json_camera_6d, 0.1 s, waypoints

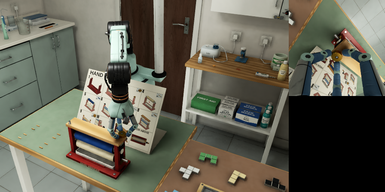R -86 140 1035, -1 87 50, -97 -13 21, 33, tips 0 -25 146, 22 12 146, -21 12 146. Base. Camera 816, 1 -87 -50
{"arm": {"position": [-0.086, 0.140, 1.035], "rotation": [-0.242, 0.485, -0.840, -0.970, -0.126, 0.207], "gripper": 0.033, "thumb": [0.000, -0.025, 0.146], "index": [0.022, 0.012, 0.146], "middle": [-0.021, 0.012, 0.146]}, "base": [0.000, 0.000, 0.000]}

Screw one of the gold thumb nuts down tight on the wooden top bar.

{"arm": {"position": [-0.086, 0.141, 1.035], "rotation": [0.591, 0.404, -0.698, -0.806, 0.291, -0.515], "gripper": 0.034, "thumb": [0.000, -0.023, 0.146], "index": [0.022, 0.013, 0.146], "middle": [-0.021, 0.013, 0.146]}, "base": [0.000, 0.000, 0.000]}
